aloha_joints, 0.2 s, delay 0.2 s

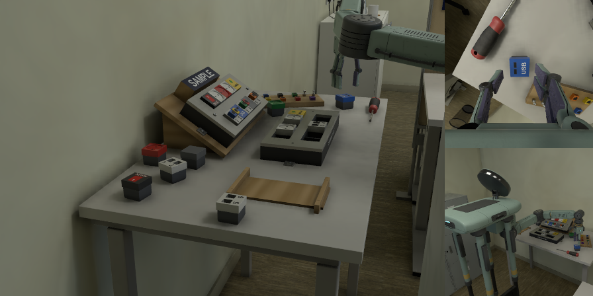R joints 6 97 84 82 84 97 143, 620 -430 87, 0 0 -100, 79 62 0, 60. Torso joints 618. Base. Camera 528 1223 464, 28 -89 -35, -96 -29 -1
[0.111, 1.690, 1.458, 1.425, 1.471, 1.701, 2.498, 0.50, 0.618, 0.000, 0.000, 0.000]

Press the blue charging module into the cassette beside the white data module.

[0.105, 1.681, 1.465, 1.434, 1.480, 1.689, 2.492, 0.50, 0.618, 0.000, 0.000, 0.000]
